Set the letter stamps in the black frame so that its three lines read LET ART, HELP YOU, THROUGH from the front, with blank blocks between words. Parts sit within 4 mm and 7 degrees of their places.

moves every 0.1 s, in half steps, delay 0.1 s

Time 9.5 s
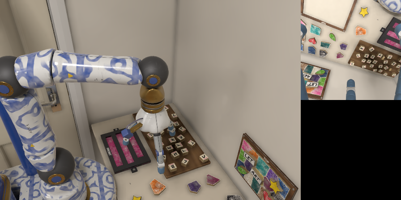C538 R500655389499600500473500596142t500418647i571541647m429541647e420592385

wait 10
R503500505500502500500t500506500i495497500m505497500
R504500514500506500500t500512500i490494500m510494500
R507500525499510498500t500511500i490494500m510494500
R512500536498514496500t500509499i491495499m509495499
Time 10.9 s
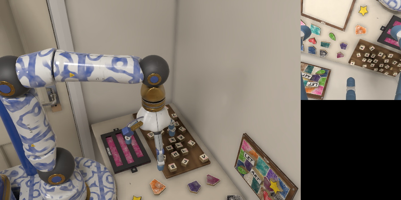C538 R501655391499600500476500597130t500427647i563536647m437536647e420592385

R516500543498518496500t500506500i491495500m509495500
R516500548499520498500t500505500i490495500m510495500
R516500548499520498500t500506500i490494500m510494500
R516498548500520496500t500507500i490494500m510494500
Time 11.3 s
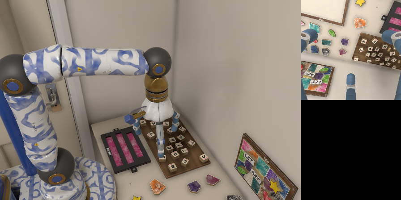C538 R504655400501600498490502599108t500435647i552530647m448530647e423592387

R516500548500520496500t500508500i490494500m510494500
R517500550500520496500t500508500i490494500m510494500
R518500549500520496500t500508500i490494500m510494500
R516500548500520496500t500508500i490494500m510494500
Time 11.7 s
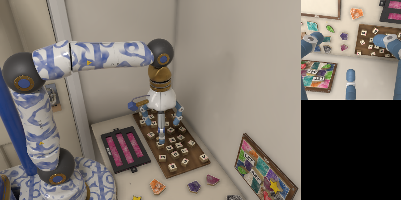C538 R508655411504600497505503600083t500445647i540523647m460523647e427592389

R516498548500520496500t500509500i489494500m511494500
R517500550501520497500t500510500i489494500m511494500
R517500550501520497500t500512500i489494500m511494500
R516500548500520496500t500512500i495497500m505497500
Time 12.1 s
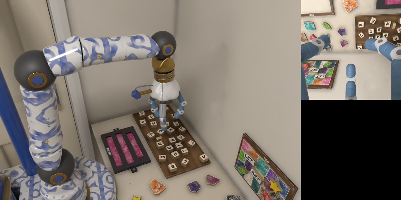C538 R511655421506600496520503598056t500456647i528516647m472516647e432592391

R516500548500520496500t500512500i495497500m505497500
R518500547500520496500t500513500
R518500549500520496500t500504499i493496498m507496498
R516500548502520495500t500514494i480488490m520488490
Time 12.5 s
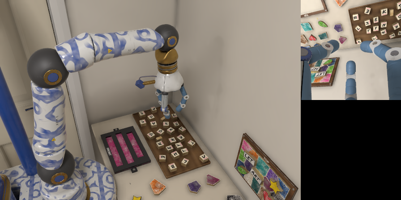C538 R515655431508599494535503594037t500472647i522513647m478513647e438593395

R516500548502520495500t500502499i499499499m501499499
R516502548500520496500t500510497i492495496m509495496
R517508550500520496500t500497503i511506505m489506505
R516518548502520495500
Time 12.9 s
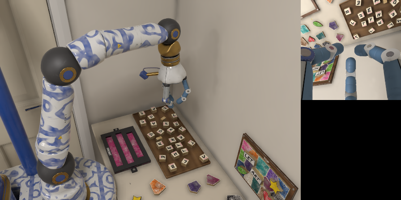C538 R518655442510599492549502587017t500480644i513507643m488507643e445594400

R516534548502520495500
R516550548502520495500t500498501
R517566550502520495500
R518576547502520495500
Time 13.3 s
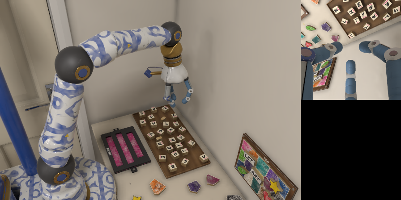C538 R522664453512599491562499578033t500476646i521512647m479512647e451597406

R516588548502520495500
R516596548502520495500
R517598550502518495500
R517600550502518495500
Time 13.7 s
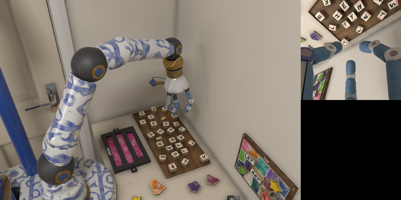C538 R526683463514598489573497568033t500475647i521512647m479512647e458602414

R518602547502520495500
R518598547504520494500
R517592550504520494500
R516584548504518494500
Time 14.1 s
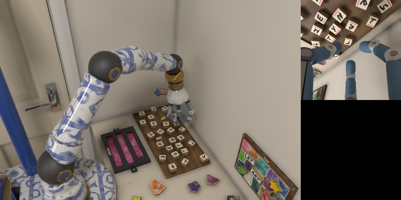C538 R529705473516598488582493556033t500475647i521512647m478512647e466611425

R515572542504516494500
R512560536502514495500
R509542524502510495500
R504526514
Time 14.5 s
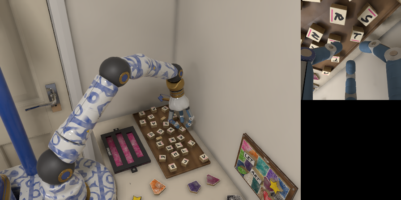C538 R532720482518598487588490546033t500475647i522512647m479512647e471622436

R502512504502502499500
hold
hold
hold
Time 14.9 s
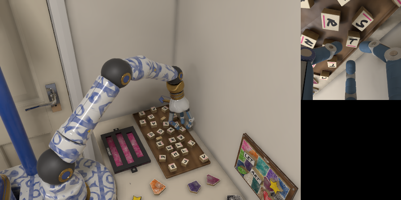C538 R533722483519597487589489544033t500475647i522512647m478512647e472624438

R502502499
R506508499
R508514498498500501500
R508518498
R506518499
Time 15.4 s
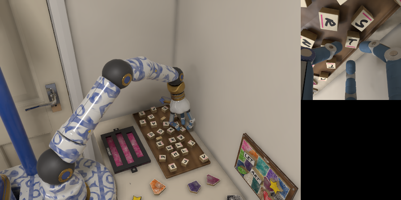C538 R534724483518597487589489544033t500475647i522512647m478512647e473626438

R502518499t500503500i497499500m503499500
R500514500t500505500i495498500m505498500
R500508500t500505500i495497500m505497500
Rt500503499i496498498m504498498
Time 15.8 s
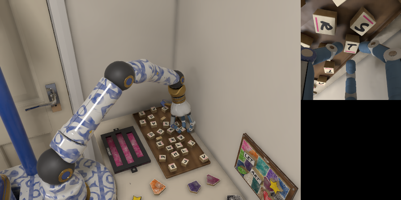C538 R534728483518597487589490544029t500478647i520511647m480511647e474628439

Rt500504498i494496497m505497497
hold
R500500500t500505499m504498499
Ri496495498
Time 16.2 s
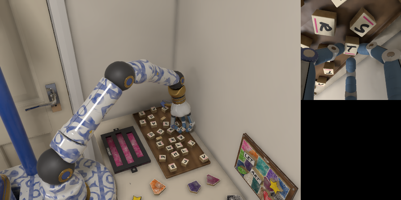C538 R534728483518597487589489544021t500480646i516511646m486508644e474628439

hold
R499498498
R499488498
R500474500
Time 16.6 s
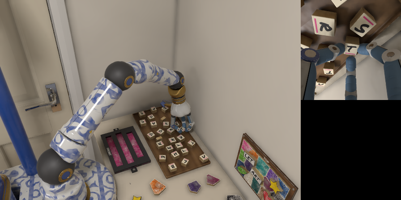C538 R534728483518597487589489544019t500481647i516511646m488507644e474628439

R497458499500504500500
R493450494503510501500
R476450482505526502500
R457460469506546504500
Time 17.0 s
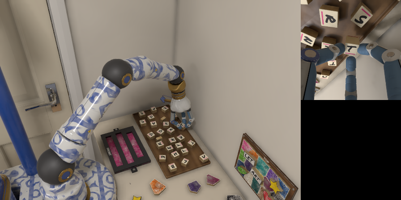C538 R534720482518598487590489541019t500481647i516511646m489507644e472624437

R438476456509570505500
R423490448510588507500
R415498440508596507500
R414500439503598507500t500504498i497494498
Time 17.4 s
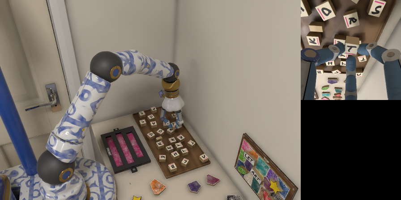C538 R521715474509599487599491494019t500481647i516511646m489507644e465614432

R414500439499598507500
R412500439497600508500
R412502439494598507500
R415504440490596507500
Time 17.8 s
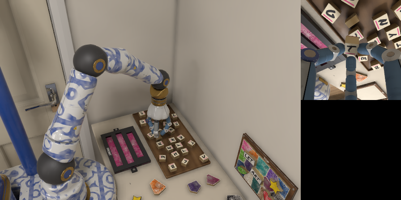C538 R502715460495599487570495429019t500481646i517511646m489507644e455605426

R428510450490582507500
R444518460489564505500
R464526475491540504500
R483528488495520503500
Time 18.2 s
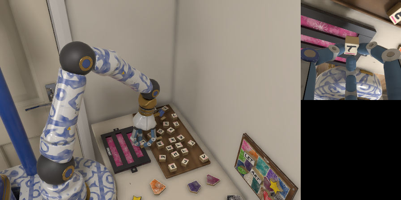C538 R486717450483598487517490402019t500481646i517510646m489507644e449601421

R496524495
R499518498500502500500
hold
hold
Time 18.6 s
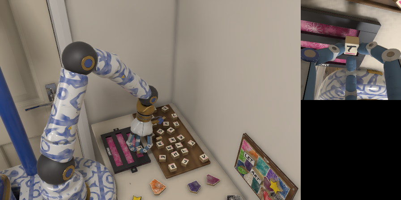C538 R484722448481597487508488401019t500481646i517510646m489507644e450602423

hold
R502512499503506501500
R504522498505514502500
R502522499
